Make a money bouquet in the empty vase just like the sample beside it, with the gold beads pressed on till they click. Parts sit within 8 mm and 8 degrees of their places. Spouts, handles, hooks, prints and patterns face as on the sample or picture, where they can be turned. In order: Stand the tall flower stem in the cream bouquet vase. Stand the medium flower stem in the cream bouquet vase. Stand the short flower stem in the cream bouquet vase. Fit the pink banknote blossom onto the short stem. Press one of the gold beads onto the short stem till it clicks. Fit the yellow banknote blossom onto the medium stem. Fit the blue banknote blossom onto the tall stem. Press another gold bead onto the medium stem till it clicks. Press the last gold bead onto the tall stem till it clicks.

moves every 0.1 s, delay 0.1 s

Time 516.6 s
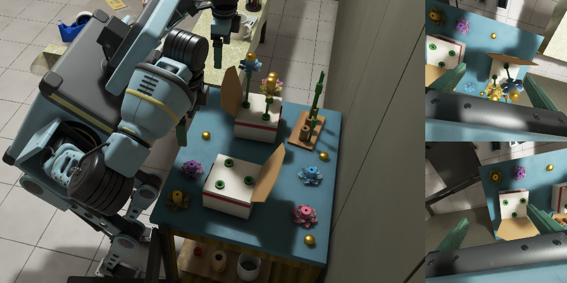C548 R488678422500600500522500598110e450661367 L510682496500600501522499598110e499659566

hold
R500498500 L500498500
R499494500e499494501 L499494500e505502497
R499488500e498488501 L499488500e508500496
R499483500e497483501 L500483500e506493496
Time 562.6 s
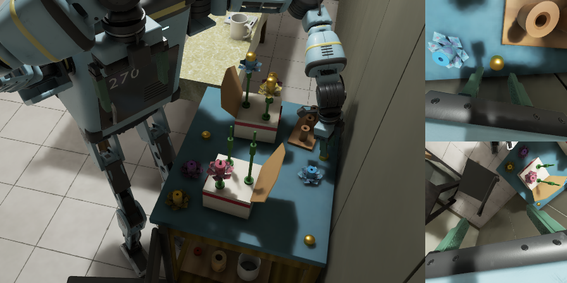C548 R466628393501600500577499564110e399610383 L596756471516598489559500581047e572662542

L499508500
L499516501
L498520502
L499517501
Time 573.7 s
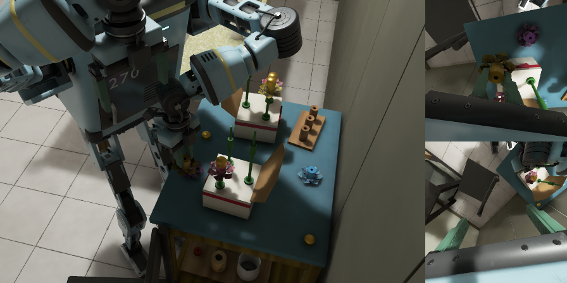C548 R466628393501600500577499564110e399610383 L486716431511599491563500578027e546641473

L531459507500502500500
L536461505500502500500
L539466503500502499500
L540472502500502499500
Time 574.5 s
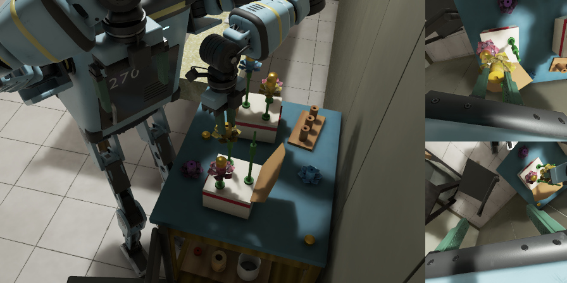C548 R466628393501600500577500564110e399610383 L512693434510599490567501574027e560631495

L500500500500500499500
hold
L500501501
L502501509
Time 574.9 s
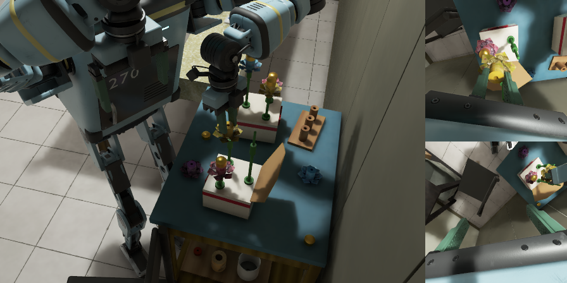C548 R466628393501600500577499564110e399610383 L512693434511599490567500574027e560631495

L505501517
L507502523500499500500
L508503525
L506507519
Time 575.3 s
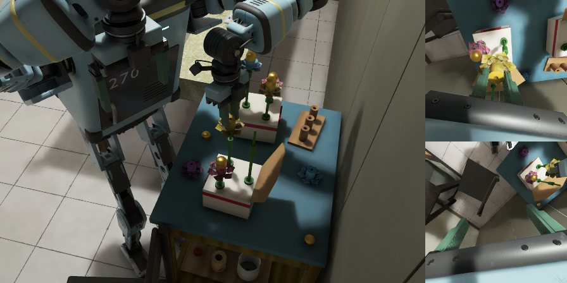C548 R466628393501600500577499564110e399610383 L515694443511599490566500575027e564632503

L503511510
L501515503501500500500
L501518500
L500522500
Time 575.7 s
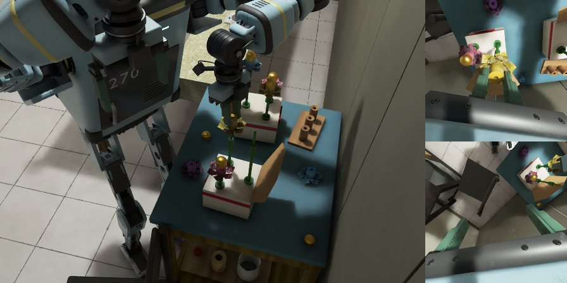C548 R466628393501600500577499564110e399610383 L516700445511599490566500575027e565636504

L500524500e501510496
L500521500e501508497
L501516500e501507498
L500509500
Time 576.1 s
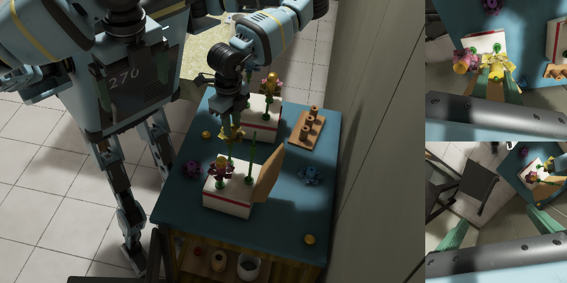C548 R466628393501600500577500564110e399610383 L516709446511599490566500575027e566640503

hold
hold
hold
L500501500500500500520
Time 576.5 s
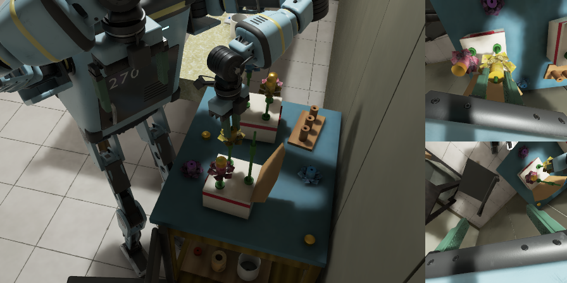C548 R466628393501600500577499564110e399610383 L516709446511599490566500575027e566640502

hold
hold
hold
L500494500
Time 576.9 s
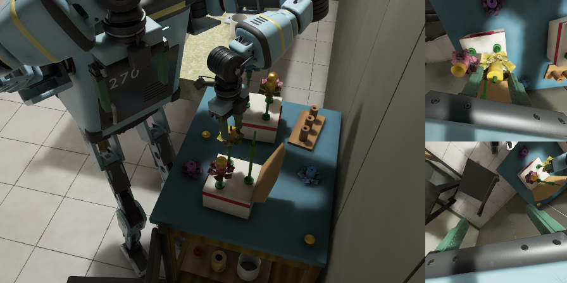C548 R466628393501600500577500564110e399610383 L516710446511599490566500575047e566640502

L500484500
L504475500501500501500
L511469501
L522470501501500502500
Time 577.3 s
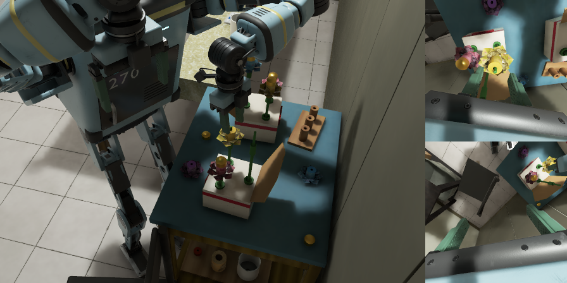C548 R466628393501600500577499564110e399610383 L518700446511599491566500575047e566636506

L533476501501501502500
L543488502502501502500e508501529
L548501503502501502500e508507528
L549513502502501502500e508513524
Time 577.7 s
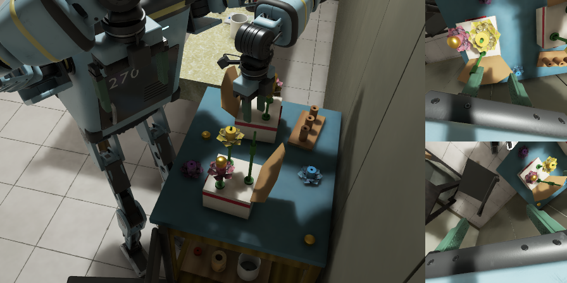C548 R466628393501600500577499564110e399610383 L535694447507600493567500574047e569636518

L547522502
L543527502501501501500
L540532502502501502500
L537537502
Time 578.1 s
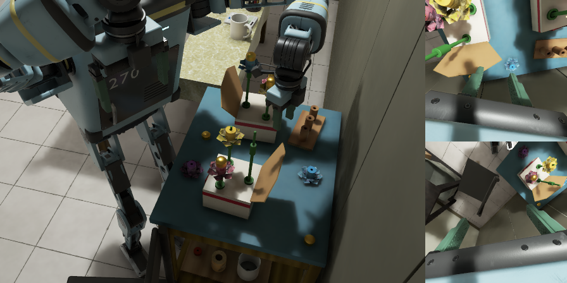C548 R466628393501600500577499564110e399610383 L554705448504600496568500573047e572644525

L534539502502500501500
L531541502502501501500e502516501
L529543502501501501500e501516499
L526545502501501501500e501518497
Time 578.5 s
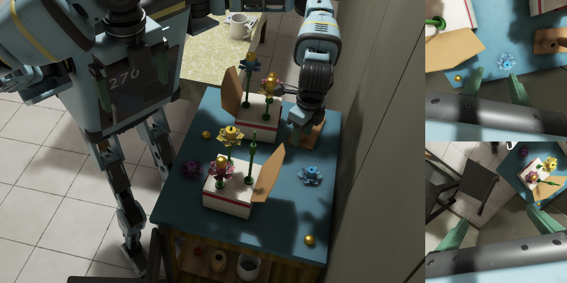C548 R466628393501600500577499564110e399610383 L568724449502600499569500572047e573652525

L524545502501500501500e500519495
L522547503e499521493
L520545502
L516540502
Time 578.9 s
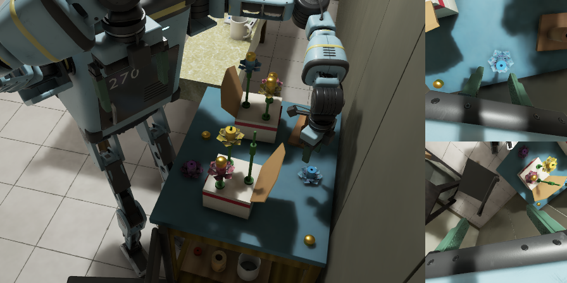C548 R466628393501600500577499564110e399610383 L578743450500600500569500572047e572661523

L511530502
L507517501
hold
hold
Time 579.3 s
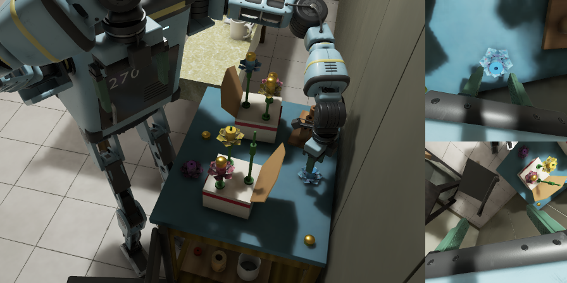C548 R466628393501600500577500564110e399610383 L581752451500600500569500572047e572666521

hold
L500500500500499501500
L500502500
L499508500500500500500
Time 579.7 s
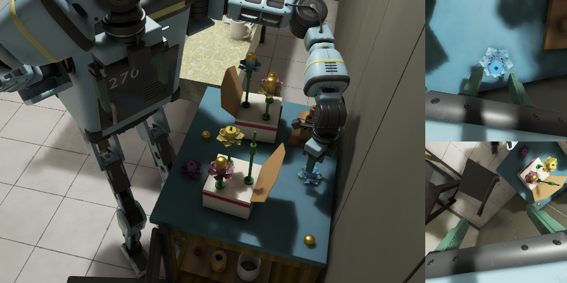C548 R466628393501600500577500564110e399610383 L581753451500600500569500573047e572666521

L498514501
L498517502
L499516501
L500510501
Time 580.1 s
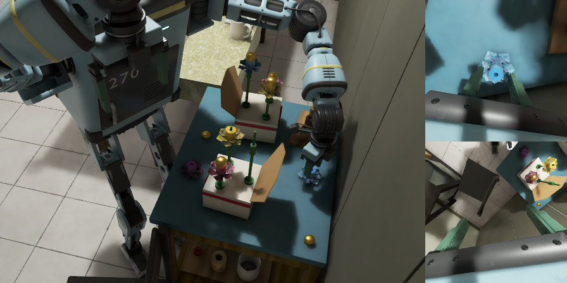C548 R466628393501600500577500564110e399610383 L580759451500600500569500572047e571669520

L500503500
hold
L499500500500500500478
L500500500
hold
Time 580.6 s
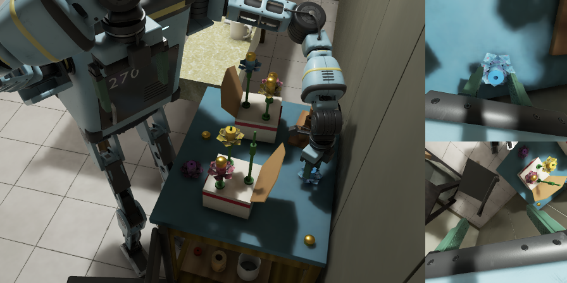C548 R466628393501600500577499564110e399610383 L580760451500600500569500572038e571670520

hold
L500500500500500500497
hold
hold
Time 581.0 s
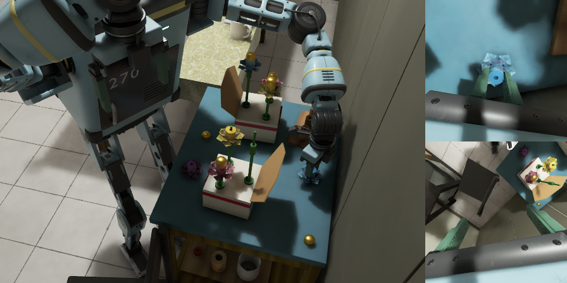C548 R466628393501600500577500564110e399610383 L580760451500600500569500572026e571670520

L499489499500501500500e502491501
L499476498500504500500
L497461494500512500500
L494453491500519500500
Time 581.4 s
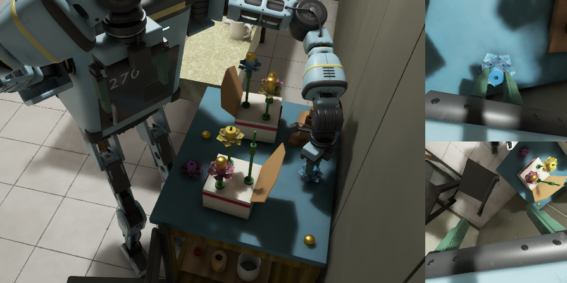C548 R466628393501600500577500564110e399610383 L580753451500600500572500569026e572665521

L491450485500524500500
L488451481500527499500e499477489
L485452477500529499500e497476484
L483454477501529499500e496479482
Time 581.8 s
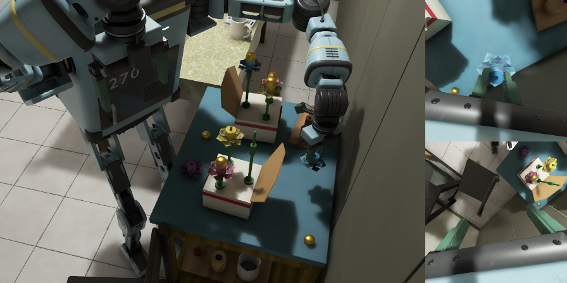C548 R466628393501600500577500564110e399610383 L576731444501600499593499538026e572655518

L480456476501529499500e495481480
L478457476500529500500e494482479
L475457476500529500500e492481479
L471460477500529500500
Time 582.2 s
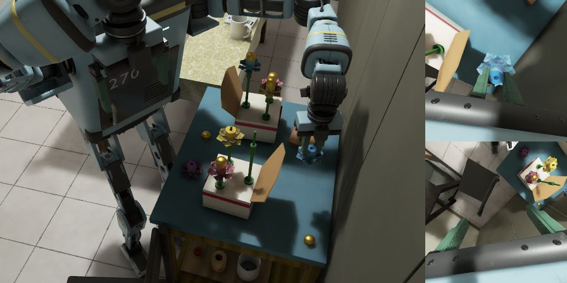C548 R466628393501600500577500564110e399610383 L567712433501600500600499495026e569647509

L467462478500529500500
L465464479500528500500
L462465481500528500500
L460468484500528500500e486482479
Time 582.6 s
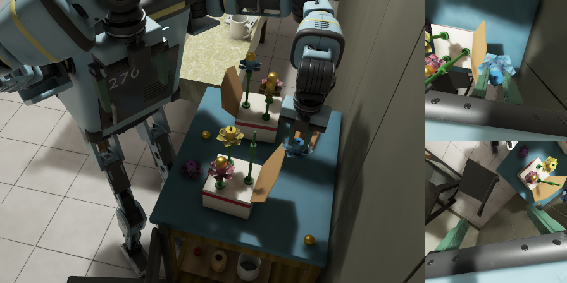C548 R466628393501600500577500564110e399610383 L553696423501600499588499453026e564640499

L457471488500528500500
L457475491500526500500
L464483495501521500500
L475489498501514501500
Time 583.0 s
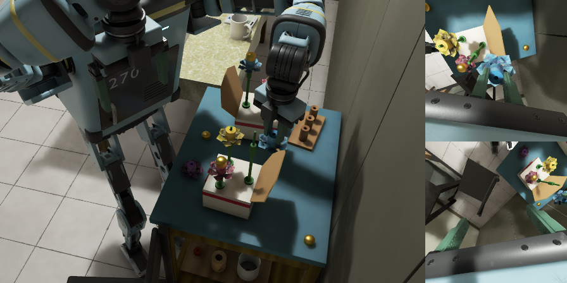C548 R466628393501600500577500564110e399610383 L534684418501600499563499422026e559634491

L487495500500507501500
L496499500
hold
hold
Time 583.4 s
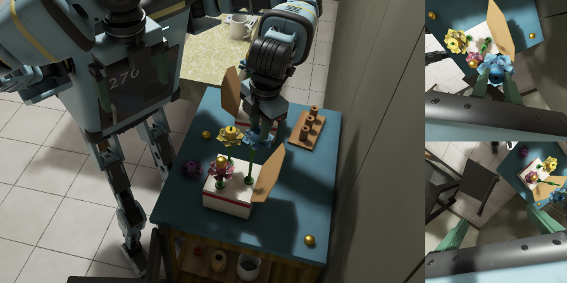C548 R466628393501600500577500564110e399610383 L529682418500600500555500416026e558634490

L500501511
L499502522
L499503526e511498521
L499506524501499500500
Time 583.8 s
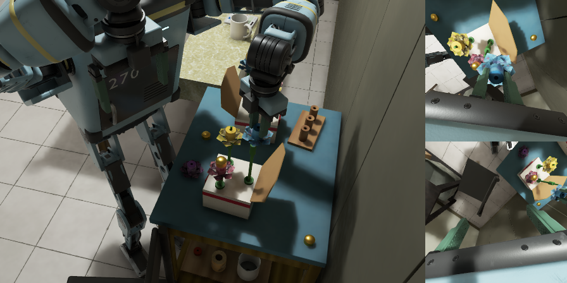C548 R466628393501600500577499564110e399610383 L529682424500600500555500417026e561634496

L499511515
L499516505
L500523500
L501528500
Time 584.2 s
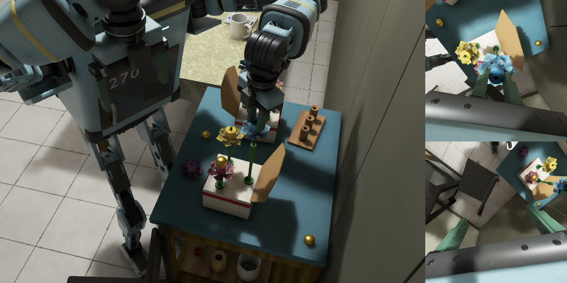C548 R466628393501600500577499564110e399610383 L529688429500600500556500417026e563637499

L501525501
L500518500
L500510500
hold
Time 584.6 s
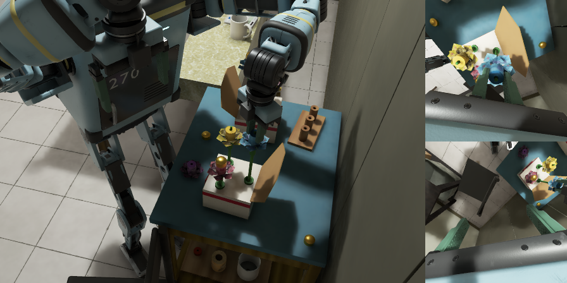C548 R466628393501600500577500564110e399610383 L529697430500600501556500417026e564641498

hold
L500500500500500500521
hold
hold
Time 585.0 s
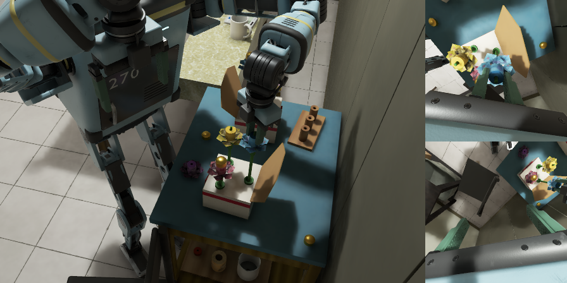C548 R466628393501600500577500564110e399610383 L529698430500600500556500417041e564641499

hold
L499498500
L499491500e499492501
L500481500e498487502
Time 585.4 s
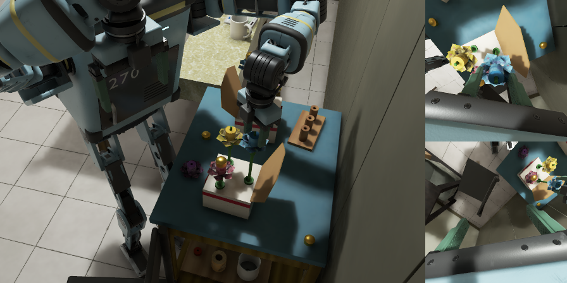C548 R466628393501600500577500564110e399610383 L529697430500600501556500417047e564640499

L500469500e497484502
L500462500e496483502
L500468500e496486501
L500477500e497489501
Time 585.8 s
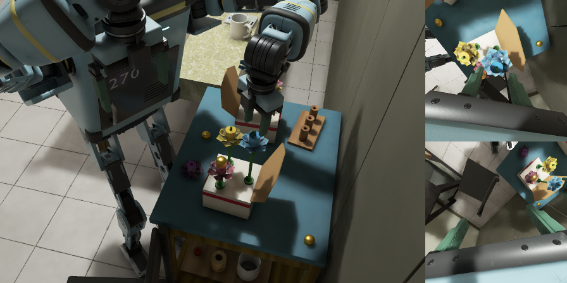C548 R466628393501600500577500564110e399610383 L529683429500600500556500417047e562633499

L500489500
hold
L500499500
hold
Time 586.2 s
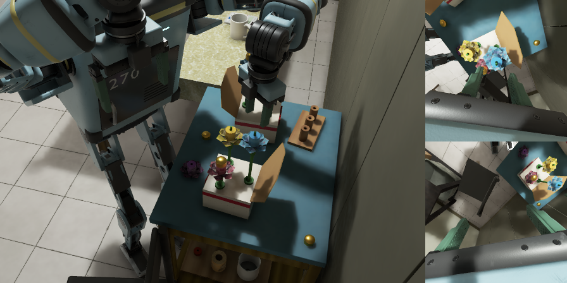C548 R466628393501600500577500564110e399610383 L529679429500600500556500417047e562632499

B500500501
B500500505
B500500514
B500500525
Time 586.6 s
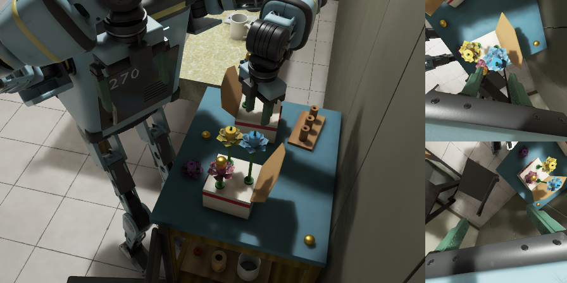C548 R468628394501600500576499566110e401610382 L530679431500600501557500418047e562632501

B500500536
B500500546
B500500554
B500500561
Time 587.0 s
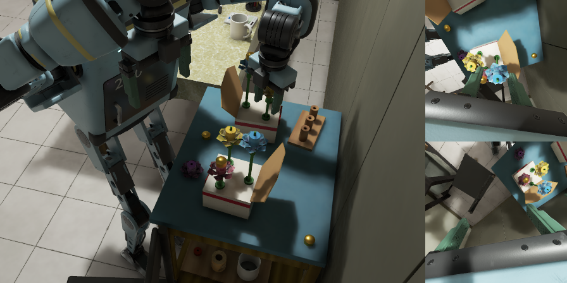C548 R481628399501600500566499575110e417610379 L538679444500600501568500426047e560632518

B499500567
B499500573
B500500577
B500500579
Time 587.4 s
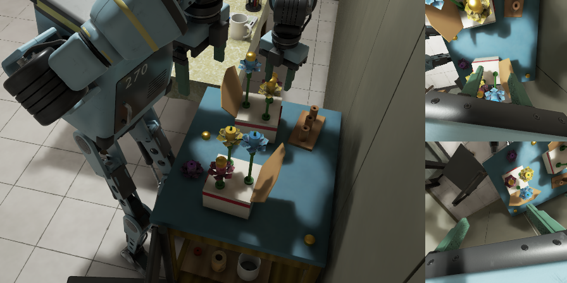C548 R501628411501600500549500587110e443610377 L547679467500600500582500443047e553632544

B500500580
B500500579
B500500577
B500500574
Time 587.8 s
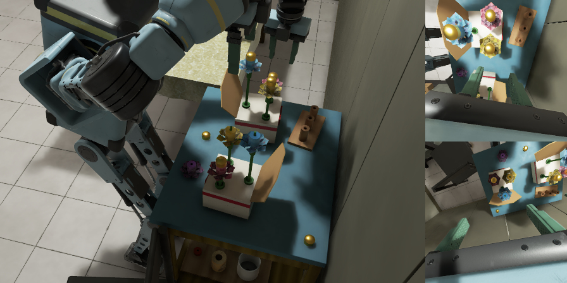C548 R520628429501600500526500596110e471610382 L551679494500600500593500464047e538632570

B500500569
B499500563
B499500555
B500500547
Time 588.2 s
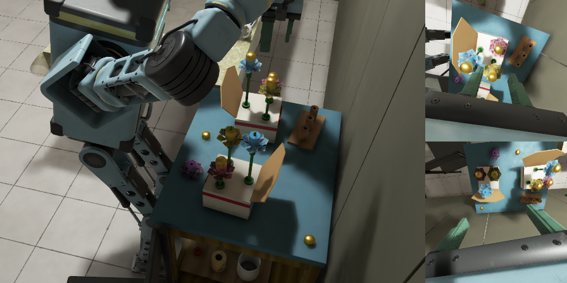C548 R531628446500600500507500600110e493610391 L549679517500600500598500483047e522632589

B500500538
B500500529
B500500518
B500500508
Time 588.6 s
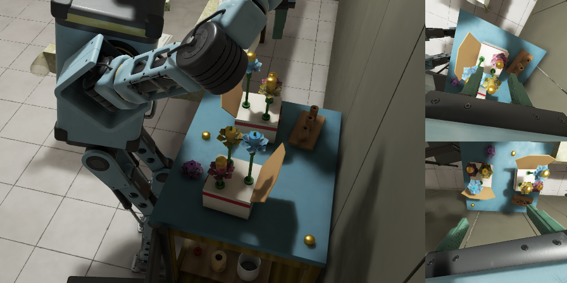C548 R536628455501600500498500600110e502610397 L547679527500600500600500492047e513632596

hold
hold
hold
hold
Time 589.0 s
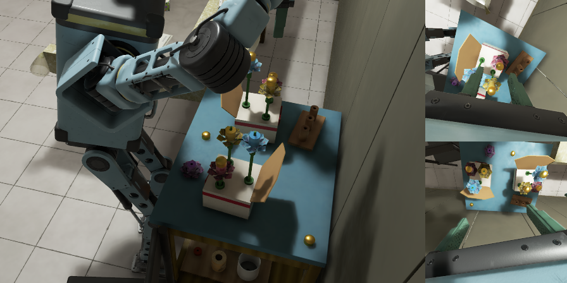C548 R536628455501600501498499600110e502610397 L547679527500600500600500492047e513632596

R503509495500501500460e497501494
R507519489500502500460e493503487
R511531482500503500460e489503482
R515539478500503500460e492512478
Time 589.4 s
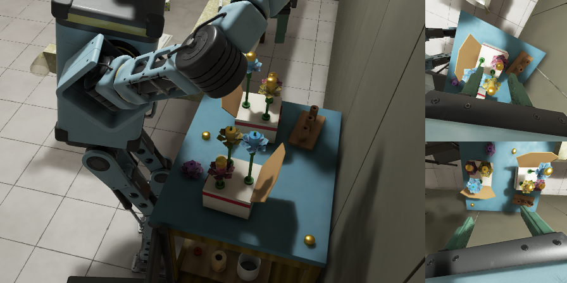C548 R539636451500600500500500600074e500611392 L547680527499600500600501492047e513632596

R517541475501505499473e496519477
R518544474500507499500e499521480
R518543474499508499500
R519542473499509498500
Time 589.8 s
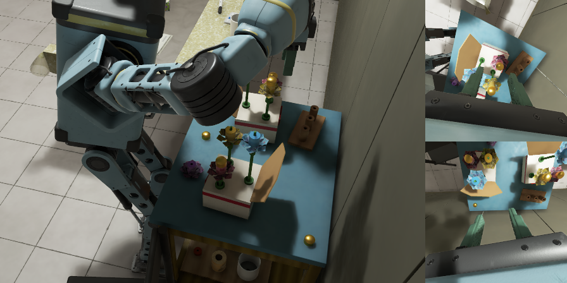C548 R546654440502600500510499600047e499620383 L547679527500600500600500492047e513632596

R519543472499510498500
R519541472500510498500
R520541472500511498500
R520541472499511498500e497518489
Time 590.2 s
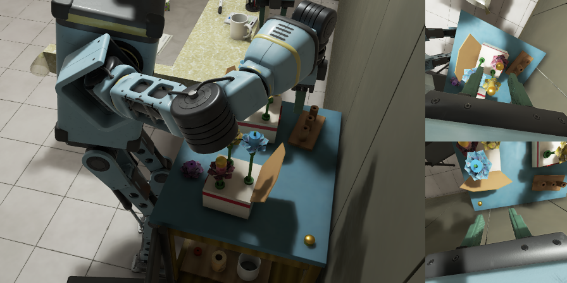C548 R555673428504600500525499597047e498630376 L547679527500600500600500492047e513632596

R519541472499511498500e498517491
R519541471499512498500e498519491
R518543471499513498500
R517542473500513498500
